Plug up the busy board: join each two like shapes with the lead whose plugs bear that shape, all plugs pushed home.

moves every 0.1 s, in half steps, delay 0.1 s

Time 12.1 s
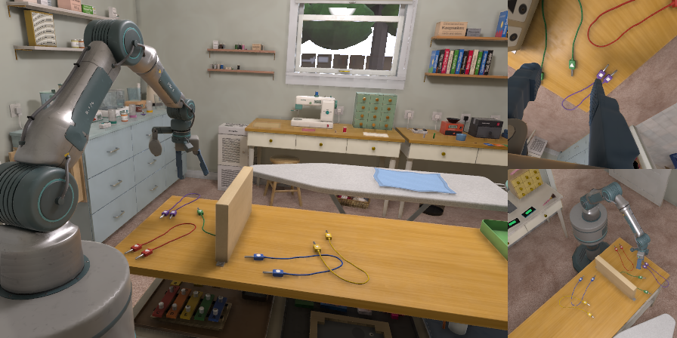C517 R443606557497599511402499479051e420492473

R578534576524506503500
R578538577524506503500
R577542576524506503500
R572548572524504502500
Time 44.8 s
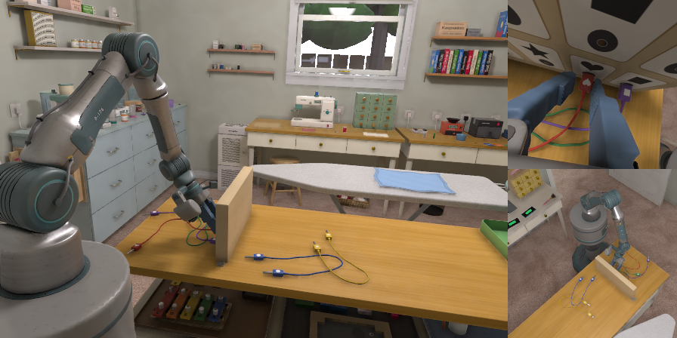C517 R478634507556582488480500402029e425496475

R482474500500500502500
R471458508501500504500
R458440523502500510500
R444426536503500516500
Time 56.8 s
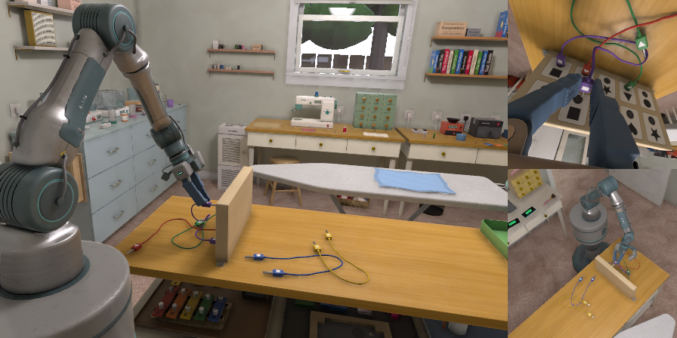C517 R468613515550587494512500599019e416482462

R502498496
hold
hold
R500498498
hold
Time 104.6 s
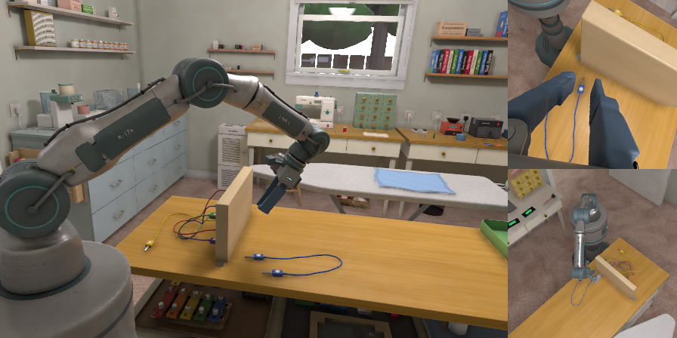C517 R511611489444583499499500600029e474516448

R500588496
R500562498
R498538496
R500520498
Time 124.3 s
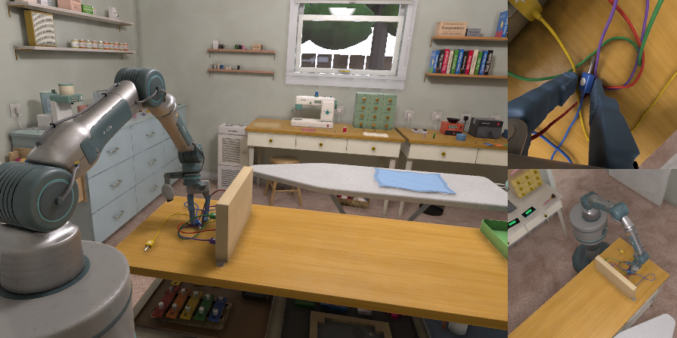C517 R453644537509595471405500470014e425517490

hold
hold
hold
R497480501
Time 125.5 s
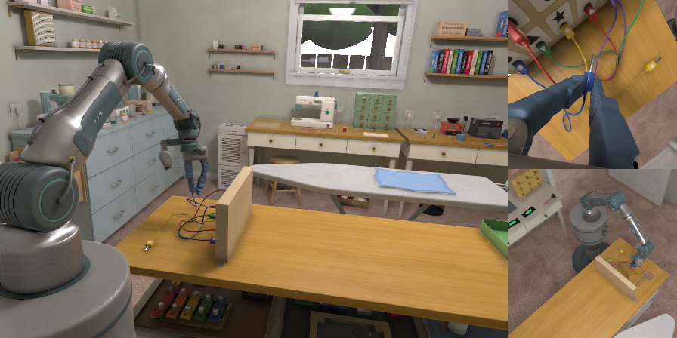C517 R453608542515595474414500450012e418498479

R511462477498444499500
R516494467498444499500
R521510465500444500500
R526524460501444499500
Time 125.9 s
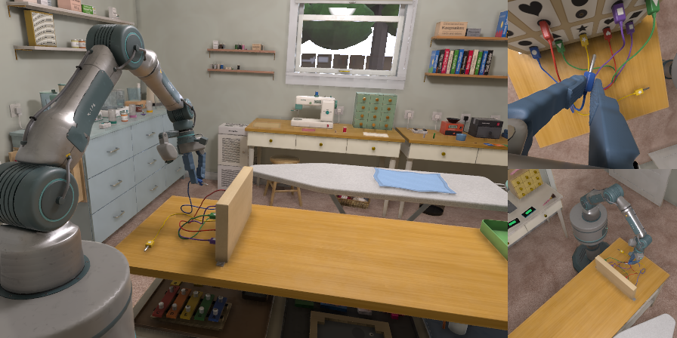C517 R456605536524595481440500420012e416490472

R533530460502444499500
R541532463499450498500
R548528470500458500500
R545522479500470500500
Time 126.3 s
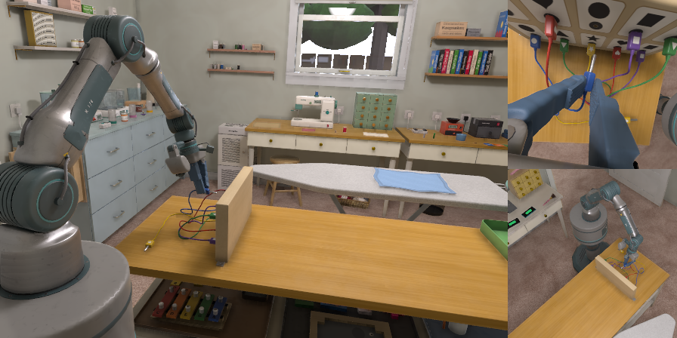C517 R464612530529595491472500404012e419487468

R537514485500484500500
R524506490500494498500
R511502495
R503498495
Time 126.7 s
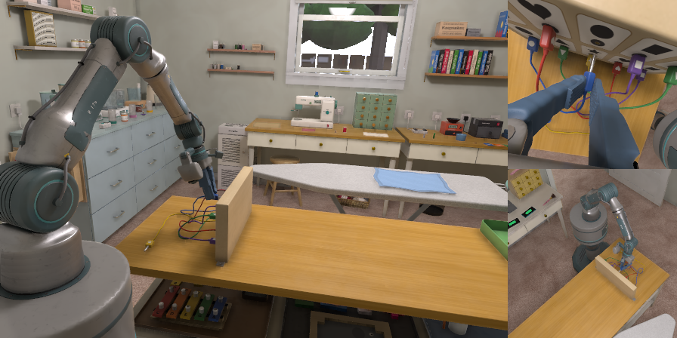C517 R470614528530595493479500402012e422487467

hold
hold
hold
R506498499
R512500497
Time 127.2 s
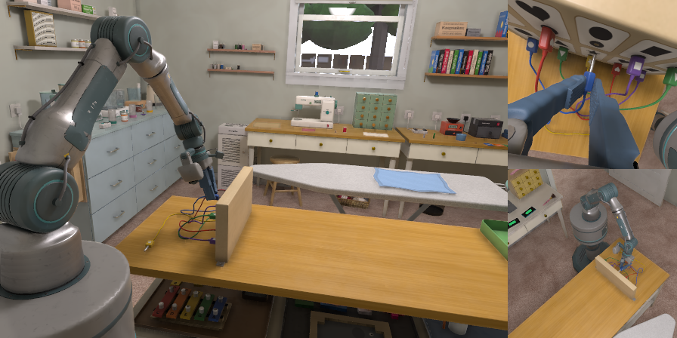C517 R470614528530595493479500402012e423488467

R513500495
R513498495
R513496495
R513496495
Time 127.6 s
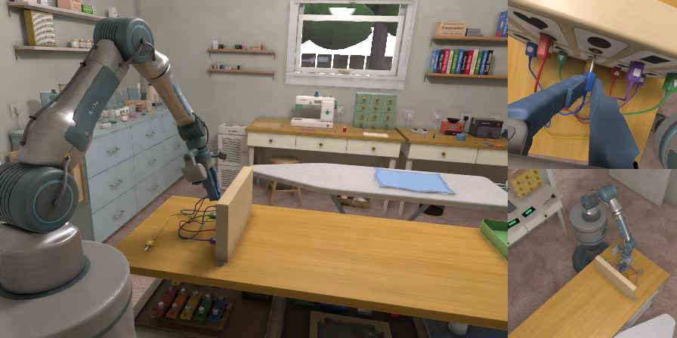C517 R473614527530595493479500402012e424488467

R515496495
R517496494
R521496493
R521498493
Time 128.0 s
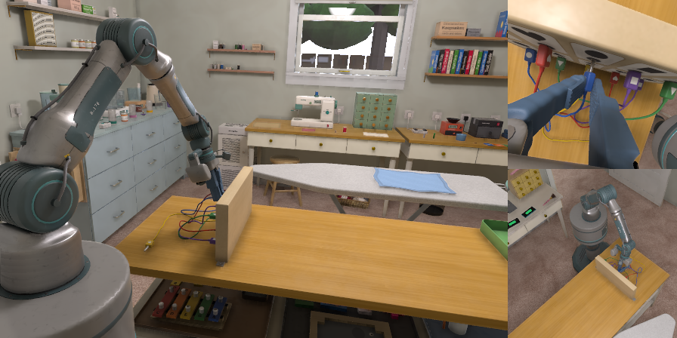C517 R477614526530595493479500402012e426489467

R521498493
R517498494
R513498495
hold
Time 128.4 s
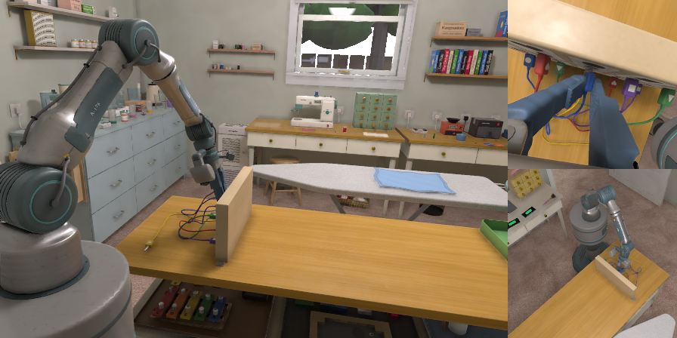C517 R480614526530595493479500402012e428489467

hold
R505498497
hold
R507498496
R511498496
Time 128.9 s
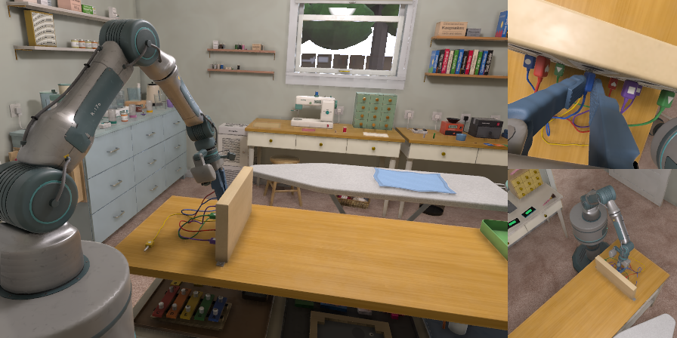C517 R480614526530595493479500402012e428489466

R517498494500500498500
R519498494
R517498494501500496500
hold
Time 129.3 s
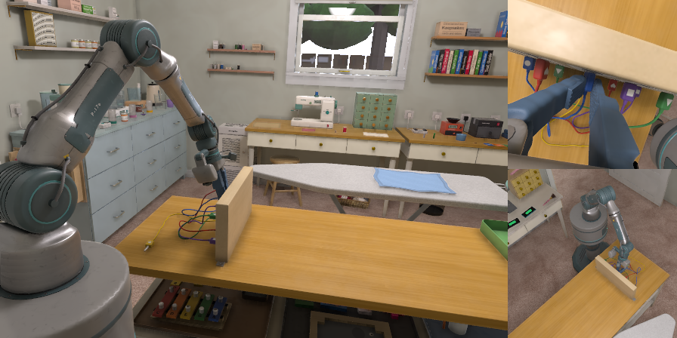C517 R481614526530595493479500402012e429489466

hold
R509498496500500498500
R502498498
R498498498
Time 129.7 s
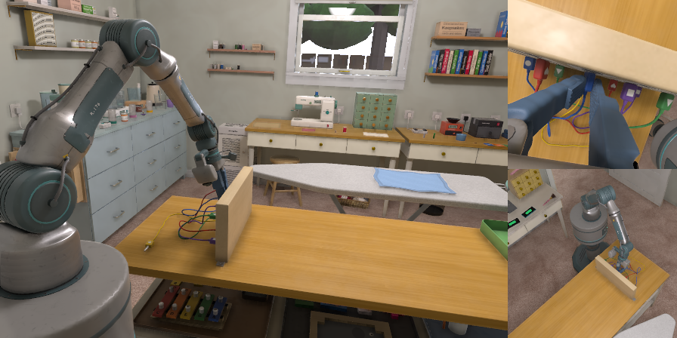C517 R481614526530595494479500402012e428489466

R494498499
hold
hold
R495496497500500500516
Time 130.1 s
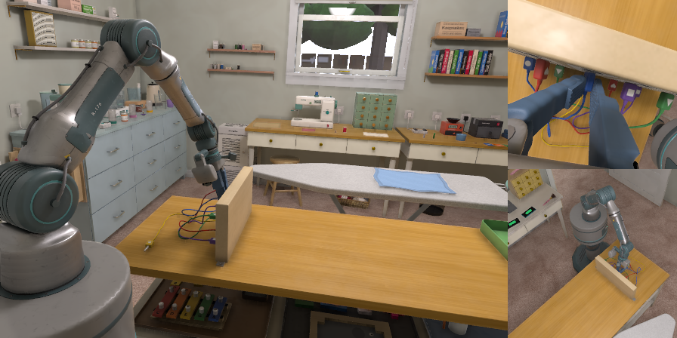C517 R481614526531595494479500402012e428489466

hold
hold
hold
hold
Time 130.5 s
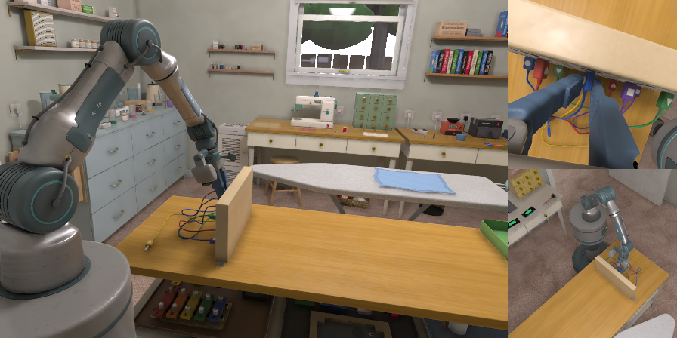C517 R480614526530595494479500402028e428489466

hold
R498498498
R495494497
R491488496
R485472495500502500500
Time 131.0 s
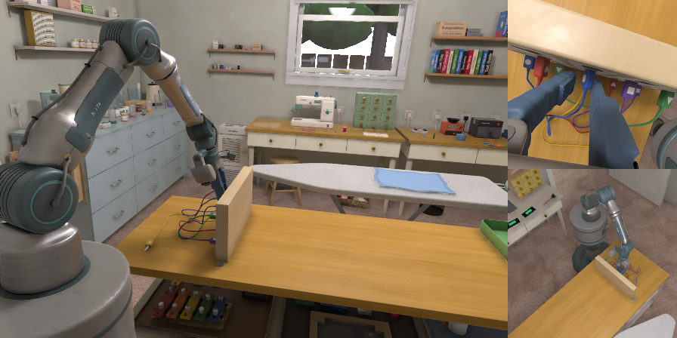C517 R480614526530595494479500402028e427488466

R475454497500506498500
R458436493499520496500
R440428487499534494500
R423434478495548491500
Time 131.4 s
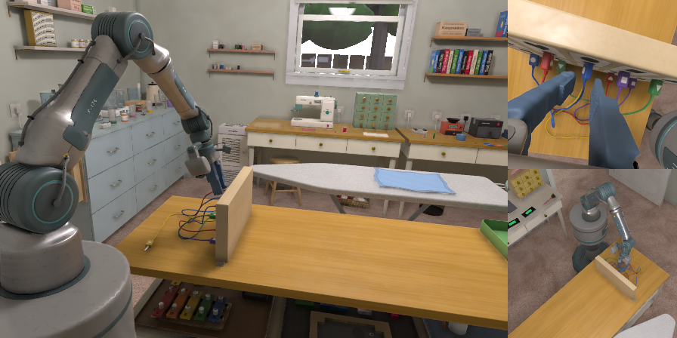C517 R474604525531594491470500404028e421483462

R415450469494556489500
R411468464493560490500
R410480457490562492500
R411490456490562493500
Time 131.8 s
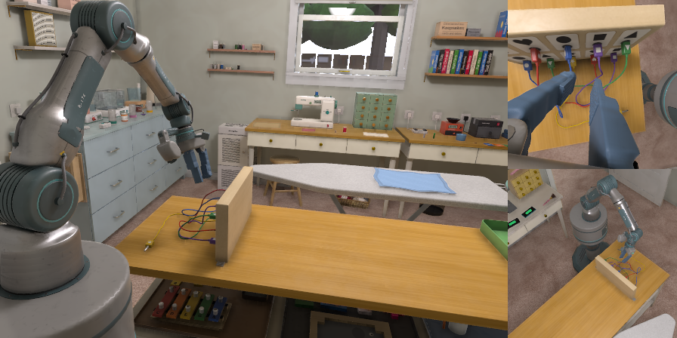C517 R457595519532592475437501422028e412480461

R410498455489562494500
R412508455488562495500
R412518455488562496500
R414534457488560498500
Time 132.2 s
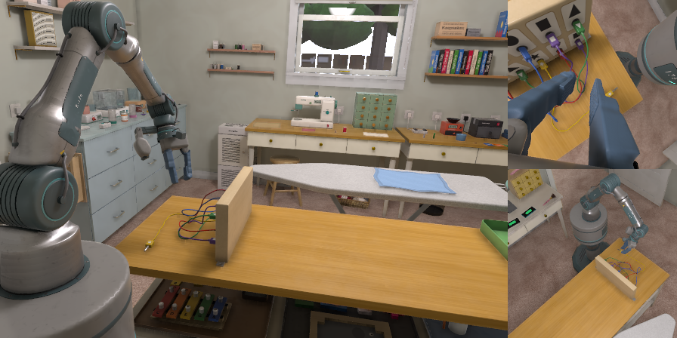C517 R439596511522588457410501456028e408482464

R418550458487560499500
R425578464487558500500
R437600471488554500500
R458608480490540501500
